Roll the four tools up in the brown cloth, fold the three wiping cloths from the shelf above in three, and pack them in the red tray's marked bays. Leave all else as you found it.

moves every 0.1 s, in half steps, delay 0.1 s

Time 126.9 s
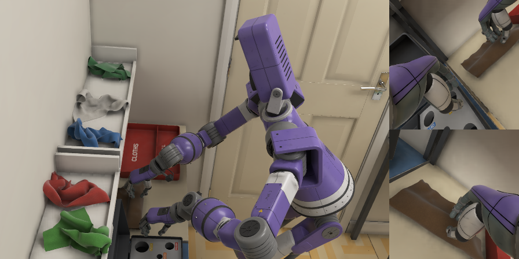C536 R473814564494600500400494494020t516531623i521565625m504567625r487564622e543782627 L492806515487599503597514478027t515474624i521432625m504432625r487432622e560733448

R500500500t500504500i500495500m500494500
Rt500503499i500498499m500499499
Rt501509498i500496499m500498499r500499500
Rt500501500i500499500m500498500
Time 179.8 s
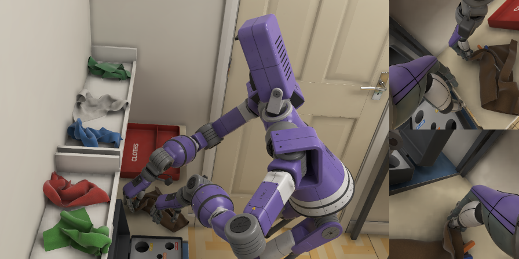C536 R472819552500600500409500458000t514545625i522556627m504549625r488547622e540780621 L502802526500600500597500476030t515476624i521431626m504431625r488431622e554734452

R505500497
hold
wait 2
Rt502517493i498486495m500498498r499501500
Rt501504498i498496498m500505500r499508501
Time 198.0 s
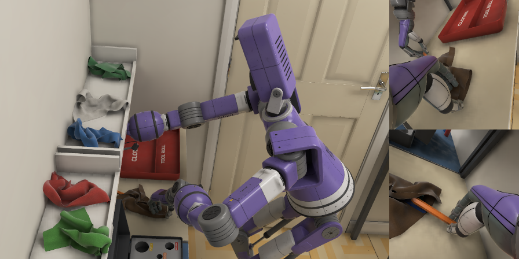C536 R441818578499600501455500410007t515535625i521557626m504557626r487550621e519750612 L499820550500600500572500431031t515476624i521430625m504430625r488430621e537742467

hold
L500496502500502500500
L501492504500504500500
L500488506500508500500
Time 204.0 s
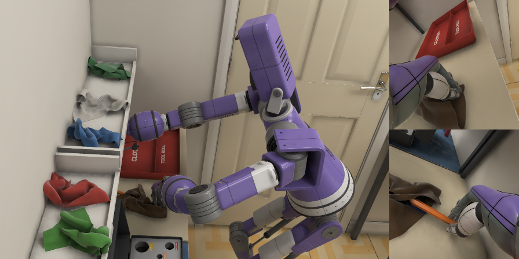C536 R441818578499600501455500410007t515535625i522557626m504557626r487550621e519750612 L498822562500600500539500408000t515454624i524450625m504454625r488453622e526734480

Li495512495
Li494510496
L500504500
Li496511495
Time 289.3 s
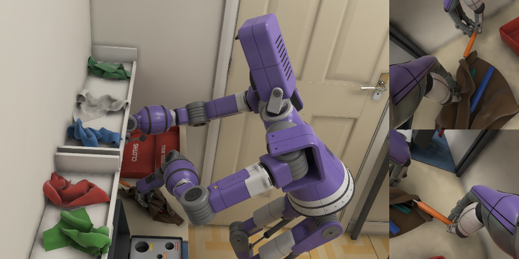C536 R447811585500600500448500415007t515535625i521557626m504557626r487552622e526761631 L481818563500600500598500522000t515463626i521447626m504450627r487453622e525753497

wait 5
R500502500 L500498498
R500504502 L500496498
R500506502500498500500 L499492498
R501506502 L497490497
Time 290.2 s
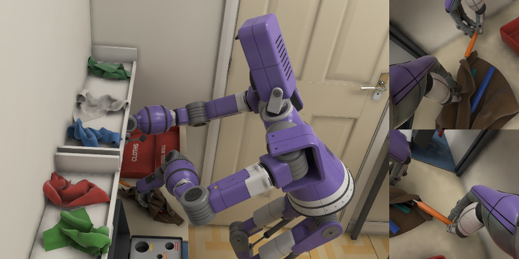C536 R447812585500600500448500415007t515535625i522557626m504557626r487552622e526761631 L481818562500600500597500522000t515463626i521447626m504450627r487453622e525753496

R501508502500496500500 L497488495
R501510504 L497486495500498500500
R501510504500496500500 L497484495
R501510504500496500500 L497484495
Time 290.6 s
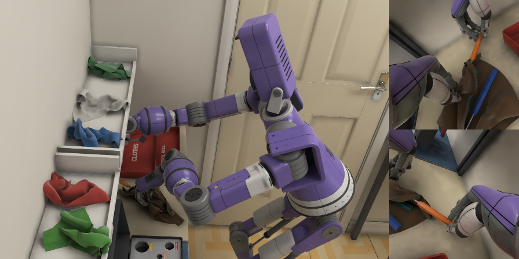C536 R447813586500600500450500413007t515535625i522557626m504557626r487552622e526761631 L480815561500600500597500523000t515463626i521447626m504450627r487453622e525752495

R501510504500496500500 L498486493
R501510504500496500500 L498486493
R501510504 L497486495
R501510504500496498500 L497486495
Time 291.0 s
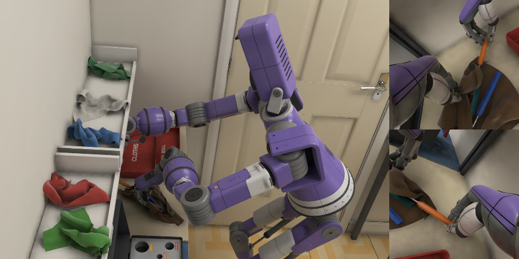C536 R447815587500600500452500412007t515535625i522557626m504557626r487552622e526761630 L480812560500600500597500523000t515463626i521447626m504450627r487453622e525751494

R501510504 L497488495
R500508502500498500500 L497490495
R500506502500498500500 L499492498
hold
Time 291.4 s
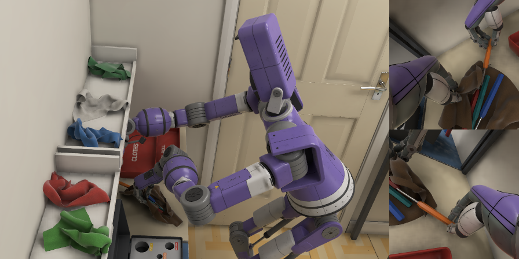C536 R447817588500600500454500411007t515535625i522557626m504557626r487552622e526761629 L479810559500600500597500523000t515463626i521447626m504450627r487453622e524750493

R500500500 L500496500
hold
hold
hold
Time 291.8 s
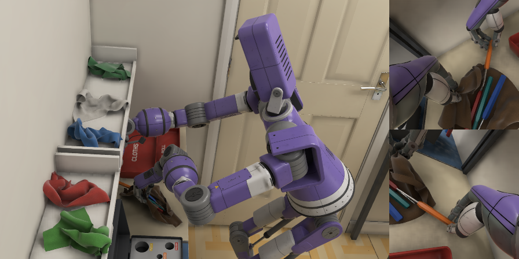C536 R447817588500600500454500411007t515535625i522557626m504557626r487552622e526761629 L479809559500600500597500523000t515463626i521447626m504450627r487453622e524749493

hold
hold
hold
hold
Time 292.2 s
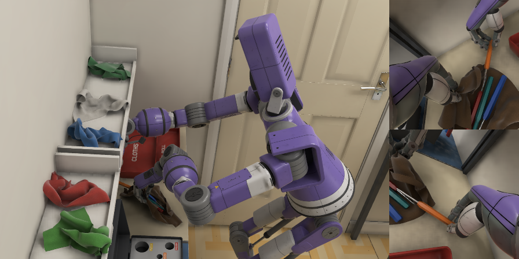C536 R447817588500600500454500411007t515535625i522557626m504557626r487552622e526761629 L479809559500600500597500523000t515463626i521447626m504450627r487453622e524749493

hold
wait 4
R497496503500502502500
R496492507500506502500
R493488513498510501500
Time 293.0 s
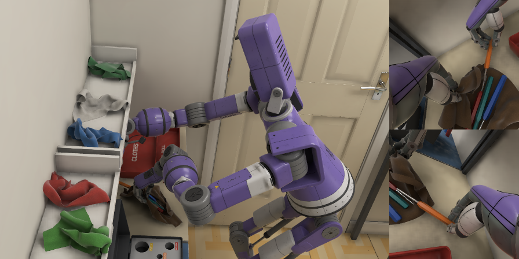C536 R447817588500600500454500411007t515535625i522557626m504557626r487552622e526761629 L479809559500600500597500523000t515463626i521447626m504450627r487453622e524749493

R490486516498512501500
R487482517495514503500
R487482517495516503500
R489488518497518503500
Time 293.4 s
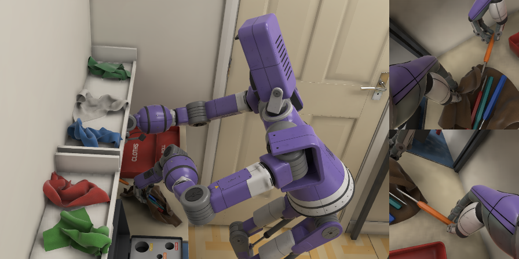C536 R445814591498600497446497416007t515535625i522557626m504557626r487552622e527762632 L479809559500600500597500523000t515463626i521447626m504450627r487453622e524749493

R487494517497520503500
R488498514497522503500
R490500514497522503500e509506521
R492500515499520504500
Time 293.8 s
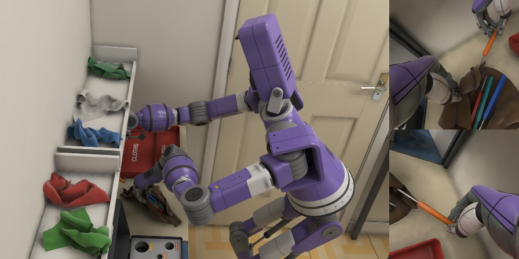C536 R442813594496600496434494425007t515535625i522557626m504557626r487552622e529763636 L479809559500600500597500523000t515463626i521447626m504450627r487453622e524749493

R491500512499520504500 L500500500
R491500512497520503500
R491500512497520503500
R490500514497520503500t502514495r500498499
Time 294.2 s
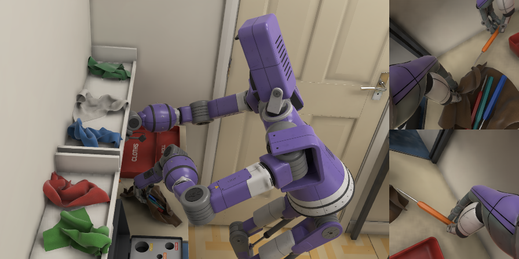C536 R440813597493600495424491435007t515535625i522557626m504557626r487552622e531764639 L479809559500600500597500523000t515463626i521447626m504450627r487453622e524749493

R490500514497520503500
R490500514497522503500
R491500512499520504500
R491500512499520504500
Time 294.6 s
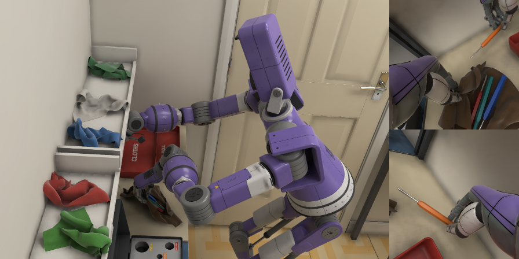C536 R438813600490599495416488447007t516535624i522557626m504557626r487552621e532766640 L479809559500600500597500523000t515463626i521447626m504450627r487453622e524749493

R491498512497520503500
R490500514497520503500
R490500514499520504500
R491502512499520504500
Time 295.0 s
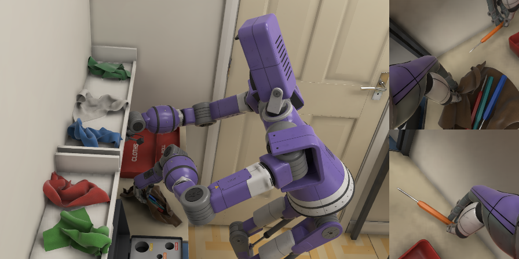C536 R436812603486599495410486460007t516535624i522557626m504557626r487552621e534767641 L479809559500600500597500523000t515463626i521447626m504450627r487453622e524749493

R491500510497522503500
R491502512497522503500
R491502512500520502500
R491508512500520502500
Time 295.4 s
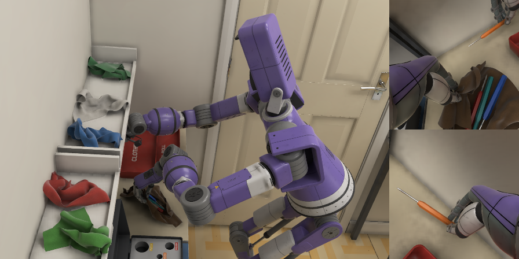C536 R434813605483599496405483474007t516535624i522557626m504557626r487552621e535769640 L479809559500600500597500523000t515463626i521447626m504450627r487453622e524749493

R491512510500520502500
R492518508500520500500
R490520508500518500500
R492524508500514500500
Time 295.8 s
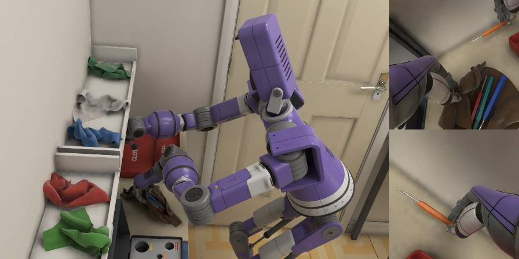C536 R432816607483598498402483488007t516535624i522557626m504557626r487552621e535771637 L479809559500600500597500523000t515463626i521447626m504450627r487453622e524749493

R495526505500510500500
R498526501502506500500
R498520500
R500512500
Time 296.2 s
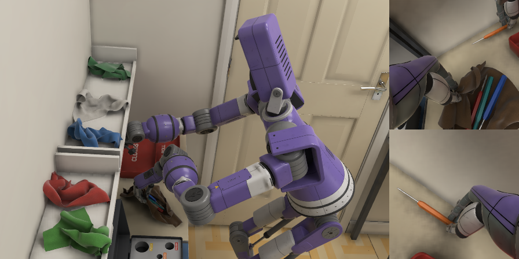C536 R431821608483598499402482494007t516535624i522557626m504557626r487552621e535772634 L479809559500600500597500523000t515463626i521447626m504450627r487453622e524749493

hold
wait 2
Rt500507498i499494498m500498499r500499500
Rt500499500i500499500m500499500r500499500
Ri500501500m500501500r500501500
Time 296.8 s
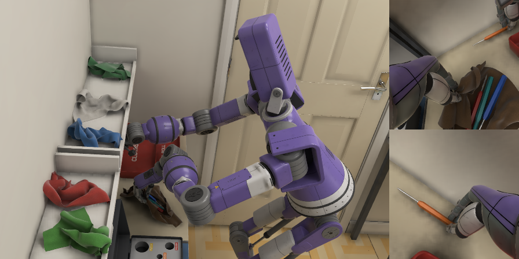C536 R431821608482598499402482494008t516534625i522557626m504557626r487551621e535772633 L479809559500600500597500523000t515463626i521447626m504450627r487453622e524749493

Rt500499500i500502500m500502500r500503500
Rt500499500i500503500m500503500r500504500
Rt500497500i500504500m500504500r500505500
Rt500493500i500509500m500508500r500514500
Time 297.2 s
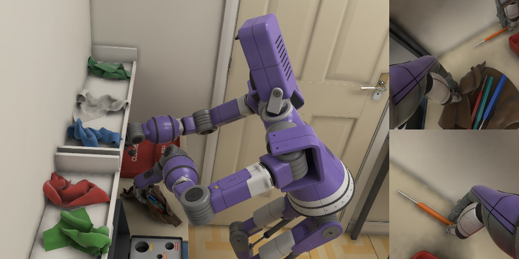C536 R431821608482598499402482494012t516532625i522560626m504560626r487554621e535772634 L479809559500600500597500523000t515463626i521447626m504450627r487453622e524749493

Rt500495500
Ri499505499
Rt499499500
hold
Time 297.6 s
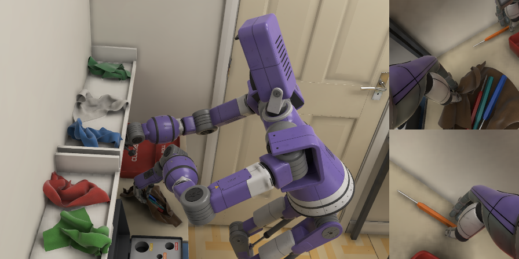C536 R431821608482598499402482494025t516527625i521567626m504567626r487567621e535772634 L479809559500600500597500523000t515463626i521447626m504450627r487453622e524749493

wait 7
R500496500 L499500498
R502490500 L497502495
R502484499 L496502493
R505480497498500500500 L494502490500502500500
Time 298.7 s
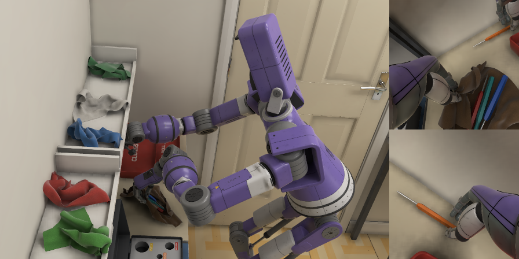C536 R431820608482598499402482494025t515527625i521567625m504567626r487568621e535772634 L479810559500600500597500523000t515463626i521447626m504450627r487453622e524749493

R505478497498498500500 L493502488
R507476498 L491504485500502500500
R509480496500494498500 L493504488502502500500
R512484495500492498500 L493504488e501492488
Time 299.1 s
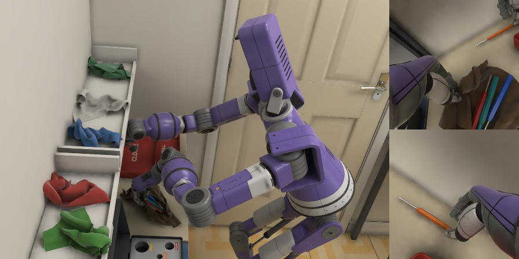C536 R433815607482598498402482493026t515527625i521567625m504567626r487568621e535772636 L477810556500600500598500522000t515463626i521447626m504450627r487453622e525749491

R512488493500492498500 L493504486500502500500
R513492491500492498500 L491504485500504500500
R510494492500490498500 L493506488
R512496493500490498500 L493508488
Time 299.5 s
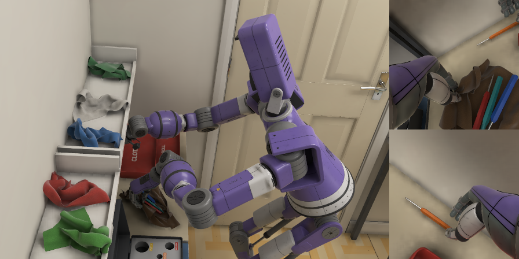C536 R435813606484599498402484487026t515527625i521567625m504567626r487568621e536772638 L476811554500600500598500520000t515463626i521447626m504450627r487453622e526748488

R512496493500490500500 L495510488500502500500
R513494491500492500500 L496512491
R510494492500492498500 L496512491500502500500
R510494492499490498500 L494512490
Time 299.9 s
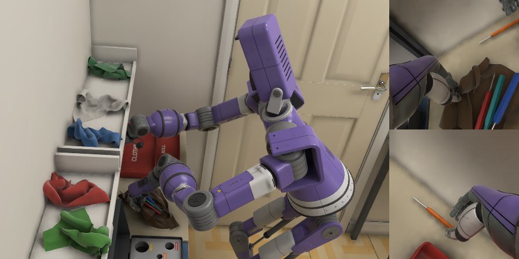C536 R438812604484599497403484481026t515527625i521567625m504567626r487568621e537772640 L475813552500600500598500519000t515463626i521447626m504450627r487453622e527749487

R512494493500490498500 L494512490500502500500
R512496493500490498500 L494512492
R513496491500490498500 L494512490500502500500
R512496493500492500500 L496512491
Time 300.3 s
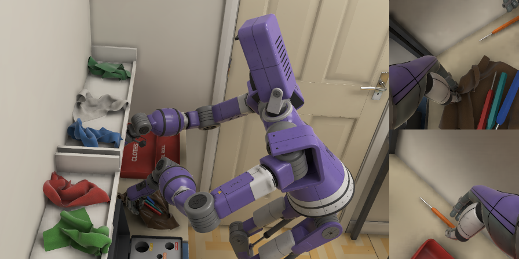C536 R440811603486599496405486474026t515527625i521567625m504567626r487568621e538772642 L473816550500600500598500518000t515463626i521447626m504450627r487453622e527749486

R510494492500492500500 L496510493500502500500
R510496494 L496508493
R505496497499496498500 L497506495
R505500497499496498500 L499506496
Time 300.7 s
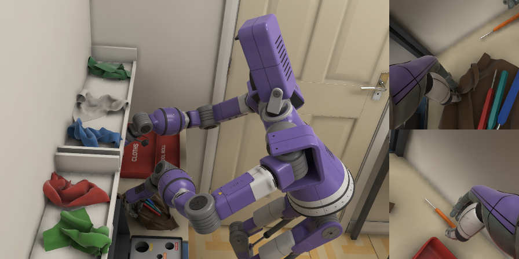C536 R442810601486599496406486469026t515527625i521567625m504567626r487568621e538772643 L472818548500600500599500516000t515463626i521447626m504450627r487453622e528750485

hold
hold
hold
hold
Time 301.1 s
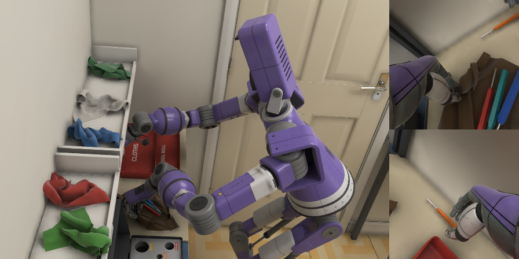C536 R443810601487599495406486468026t515527625i521567625m504567626r487568621e539772643 L472818548500600500599500516000t515463626i521447626m504450627r487453622e528750485

Lt502481493i499510496m501506496r500498500
Lt501493496i500500498m500497498r500492500
Lt500506498i500490499m500487499r500480502
Lt500512499i500485500r499481500
Lt500514500i500485500m500486499r501487500
Lt500509501i500492500m500492500r501495499
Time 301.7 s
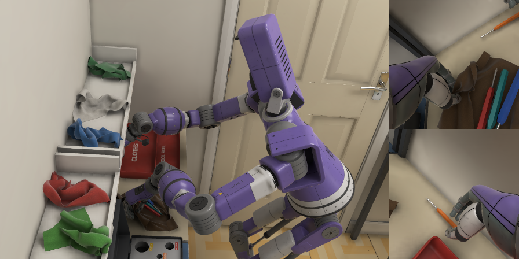C536 R443810601487599495406486468026t515527625i521567625m504567626r487568621e538772643 L472818548500600500599500516012t515466624i521440625m504440626r487437623e528750485

Lt500503501i500498500
hold
Lt500499500
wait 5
R505498495500496500500t500503499m500499499r501498500e500494506 L502492499500502500500
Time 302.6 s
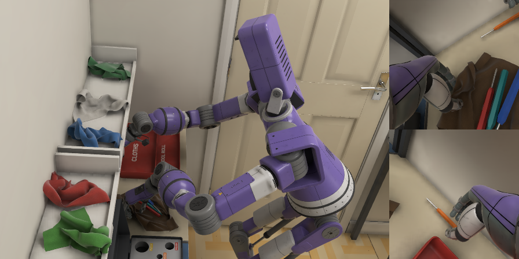C536 R443810601487599495406486468026t515527625i521567625m504567626r487568621e538772643 L472818548500600500599500516027t515474625i521432626m504432626r488432622e528750485

R510498492502494499500t501507498i500497499m500498499 L505484497500504500500
R518498488503490497500t500502500i500498500m500498500 L506472493500504500500
R523498483503486497500t500502500i500499500m500499500r500499500 L508466492500506500500
R528498480501482494500t500505499i500498500m500499500 L511460488500508500500
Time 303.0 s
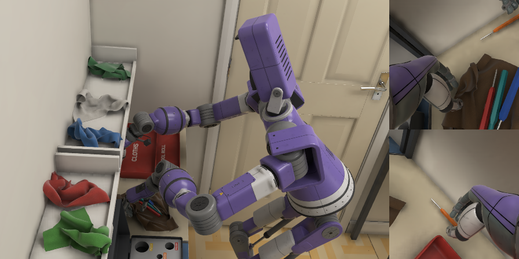C536 R445810599489599496408488463020t515531624i521565625m504565625r488566621e539771644 L473814547500600500599500514027t515474625i521432626m504432626r488432622e529749483

R531498477501482494500t501512497i500494499m500497499 L516462486498510500500e508474469
R533498477503480495500t500497500i500499500m500500501 L521470481498512500500e511474466
R535498476503480495500m500501501 L524480479500514500500
R537500476503482495500t499491502 L526486478500516498500
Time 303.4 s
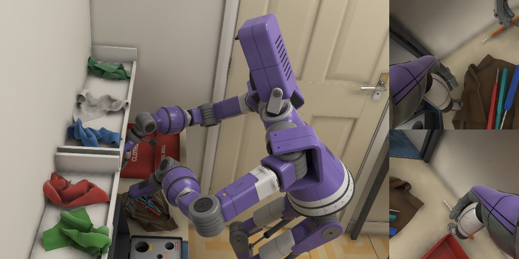C536 R452810595492600497414492450013t516535623i521562625m504564625r488565621e539771646 L477807544500600500600500506027t515474625i521432626m504432626r488432622e530744477

R539504475501482494500 L524488477500516500500
R539506475501482496500 L524488477500516500500
R539504475503484497500 L526488478500516500500
R539504475503484497500 L526488478500516498500
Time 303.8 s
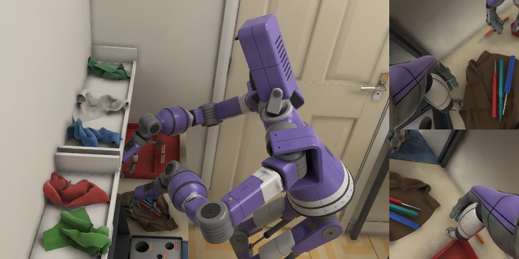C536 R460810589496600497420495440021t515528624i521564625m504565626r488565621e541772647 L482805539500600500600500495027t515474625i521432626m504432626r488432622e535741470

R539504475503482497500 L527490476500516498500
R541506475503482497500 L524490477500516500500
R539506475501484496500 L524488477500514500500
R535504478501486496500 L521490481500512500500
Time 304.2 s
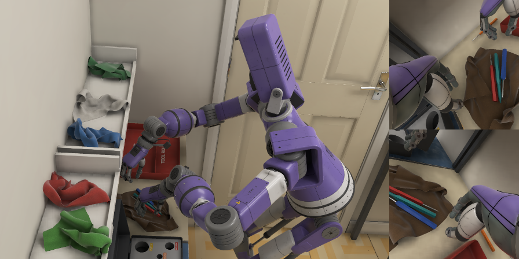C536 R468811584498600499428498431021t515528624i521564625m504565626r488565621e542773648 L487802534500600500599500484027t515474625i521432626m504432626r488432622e541739463

R529502483500488498500 L519492482500512500500
R522502487502490499500 L514494487500510500500
R515502489500492498500 L510494492
R508502494 L505498495500502498500
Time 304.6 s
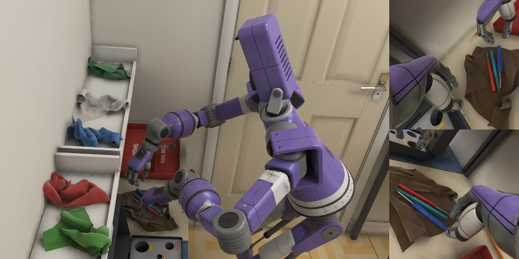C536 R474812581499600500434500425021t515528624i521564625m504565626r488565621e544774648 L491801531499600500597500476027t515474625i521432626m504432626r488432622e546737458

hold
hold
hold
R500502500500502500500
R500504498500504500500
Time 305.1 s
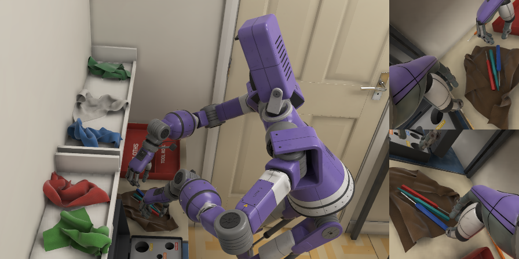C536 R474812580500600500435500424021t515528624i521564625m504565626r488565621e544774648 L491801531500600500597500476027t515474625i521432626m504432626r488432622e547736457

R503506497500506500500
R503508497500508500500
R503510497500510500500
R503512495500510500500
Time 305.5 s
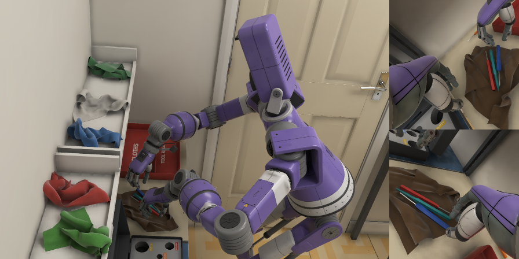C536 R475813580500600500431500427021t515528624i521564625m504565626r488565621e544775648 L491801531500600500597500476027t515474625i521432626m504432626r488432622e547736457

R505512495500512500500
R505512495502512500500
R503514497502510500500
R503518497500508500500
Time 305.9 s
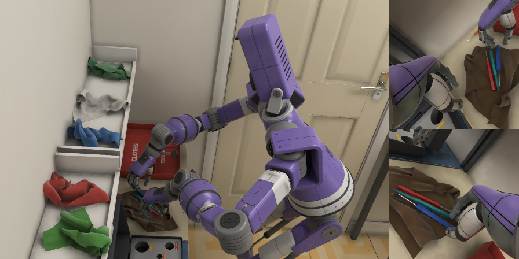C536 R476816579500600500426500433021t515528624i521564625m504565626r488565621e546777647 L491801531500600500597500476027t515474625i521432626m504432626r488432622e547736457

R502522499
R502522500
R500518500
R500514500
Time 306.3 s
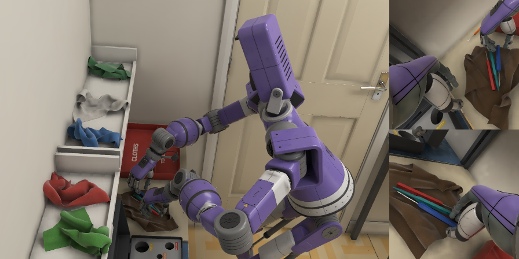C536 R476820579500600500424500435021t515528624i521564625m504565626r488565621e547779646 L491801531500600500597500476027t515474625i521432626m504432626r488432622e547736457

hold
hold
hold
hold
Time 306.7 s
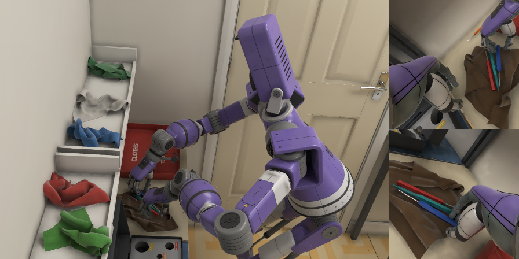C536 R476821579500600500424500435021t515528624i521564625m504565626r488565621e548779646 L491801531500600500597500476027t515474625i521432626m504432626r488432622e547736457

R500502500
R500504500
R500506500
hold
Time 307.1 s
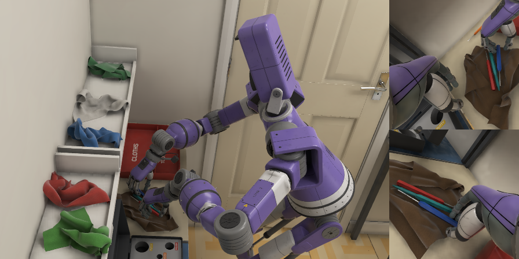C536 R476822579500600500424500435021t515528624i521564625m504565626r488565621e548779645 L491801531500600500597500476027t515474625i521432626m504432626r488432622e547736457

hold
hold
Rt500501500i500501500m500498499
Rt500505500i500496500m500494499r500495500
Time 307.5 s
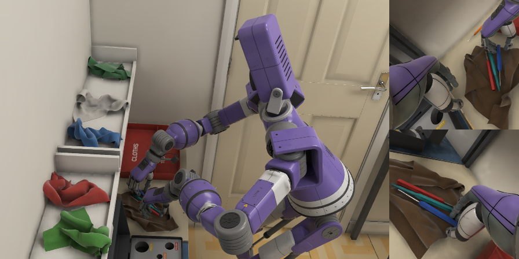C536 R476822579500600500424500435021t515528624i521564625m504565626r488565621e548779645 L491801531500600500597500476027t515474625i521432626m504432626r488432622e547736457

R499500498i500496500
Rt500505500m500495500r500495500
Rt500504500i500496500m500496500r500495500
R498500500t500504500i500496500m500496500r500495500
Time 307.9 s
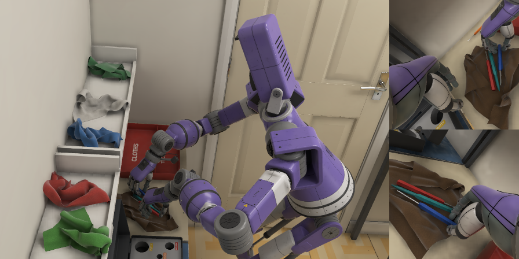C536 R476822578500600500424500435012t515533624i521560625m504559625r488560621e548779645 L491801531500600500597500476027t515474625i521432626m504432626r488432622e547736457

Rt500499500i500496500m500501500r500495500
Rt500502499i501500500m500499500r500496500
Rt501507498i500498499m500498499
Rt501513496i500496498m500496499
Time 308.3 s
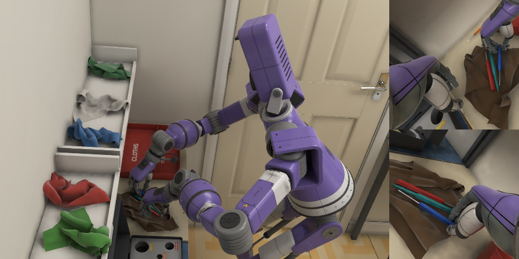C536 R476822578500600500424500435010t515533625i521558625m504558625r488555622e548779645 L491801531500600500597500476027t515474625i521432626m504432626r488432622e547736457

Rt501514496i499494498r500498499
hold
Ri500493498m500496498r500498499
hold
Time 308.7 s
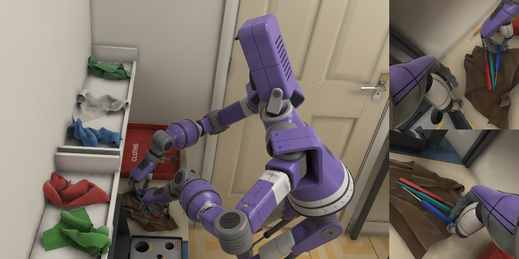C536 R476822578500600500424500435007t516536624i521559625m504558625r487554621e548779645 L491801531500600500597500476027t515474625i521432626m504432626r488432622e547736457

hold
R498496501500502500500
R498492501
R493486502
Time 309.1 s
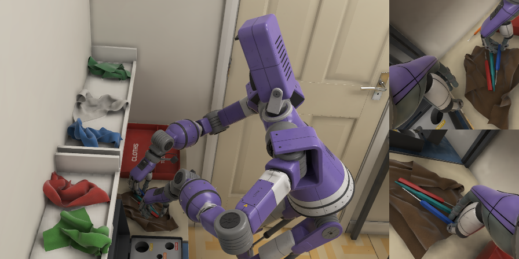C536 R475821578500600500423500436007t516536624i521558625m504557625r487554621e548779645 L491801531500600500597500476027t515474625i521432626m504432626r488432622e547736457

R491480504
R488476505500502500500
R489476503
R491478504
